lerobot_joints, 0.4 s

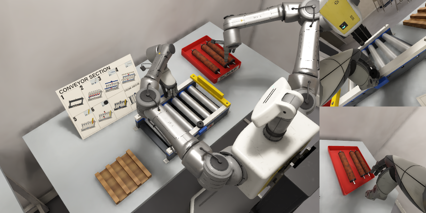R joints 118 76 -115 112 -101 84 -66, 560 -344 221, 0 0 -100, 52 -85 0, 59, tips 12 13 134, 25 88 136, 7 88 136, -12 89 131. L joints 89 22 -76 62 124 -107 -119, 624 20 113, 0 0 -100, 100 -1 0, 28, tips 15 -29 134, 24 -73 136, 6 -73 135, -11 -68 131. Torso joints 697. Base. Camera -102 595 1303, 47 -34 -82, -62 -79 -3
{"right_j1.pos": 117.7, "right_j2.pos": 75.5, "right_j3.pos": -114.6, "right_j4.pos": 111.9, "right_j5.pos": -101.2, "right_j6.pos": 84.4, "right_j7.pos": -66.2, "right_grip.pos": 56, "right_thumb_x.pos": 12.5, "right_thumb_y.pos": 13.3, "right_thumb_z.pos": 134.1, "right_index_x.pos": 24.9, "right_index_y.pos": 88.0, "right_index_z.pos": 135.8, "right_middle_x.pos": 6.9, "right_middle_y.pos": 88.0, "right_middle_z.pos": 135.6, "right_ring_x.pos": -11.6, "right_ring_y.pos": 88.8, "right_ring_z.pos": 131.5, "left_j1.pos": 89.0, "left_j2.pos": 21.8, "left_j3.pos": -75.7, "left_j4.pos": 61.9, "left_j5.pos": 123.6, "left_j6.pos": -107.2, "left_j7.pos": -119.3, "left_grip.pos": 27, "left_thumb_x.pos": 15.1, "left_thumb_y.pos": -29.1, "left_thumb_z.pos": 133.7, "left_index_x.pos": 24.4, "left_index_y.pos": -73.1, "left_index_z.pos": 135.8, "left_middle_x.pos": 5.7, "left_middle_y.pos": -73.1, "left_middle_z.pos": 134.8, "left_ring_x.pos": -11.5, "left_ring_y.pos": -67.9, "left_ring_z.pos": 131.1, "t1.pos": 697.1, "forward.pos": 0.0, "left.pos": 0.0, "turn_left.pos": 0.0}

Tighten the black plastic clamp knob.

{"right_j1.pos": 118.1, "right_j2.pos": 75.5, "right_j3.pos": -115.0, "right_j4.pos": 112.0, "right_j5.pos": -101.1, "right_j6.pos": 84.2, "right_j7.pos": -66.2, "right_grip.pos": 57, "right_thumb_x.pos": 12.2, "right_thumb_y.pos": 12.8, "right_thumb_z.pos": 134.6, "right_index_x.pos": 24.9, "right_index_y.pos": 88.2, "right_index_z.pos": 135.8, "right_middle_x.pos": 6.9, "right_middle_y.pos": 88.1, "right_middle_z.pos": 135.6, "right_ring_x.pos": -11.5, "right_ring_y.pos": 89.0, "right_ring_z.pos": 131.5, "left_j1.pos": 90.8, "left_j2.pos": 21.5, "left_j3.pos": -79.0, "left_j4.pos": 61.9, "left_j5.pos": 125.2, "left_j6.pos": -106.4, "left_j7.pos": -122.2, "left_grip.pos": 12, "left_thumb_x.pos": 14.6, "left_thumb_y.pos": -49.6, "left_thumb_z.pos": 127.8, "left_index_x.pos": 23.4, "left_index_y.pos": -56.5, "left_index_z.pos": 130.8, "left_middle_x.pos": 6.8, "left_middle_y.pos": -67.9, "left_middle_z.pos": 133.2, "left_ring_x.pos": -11.5, "left_ring_y.pos": -68.6, "left_ring_z.pos": 131.1, "t1.pos": 696.7, "forward.pos": 0.2, "left.pos": 0.0, "turn_left.pos": 0.0}
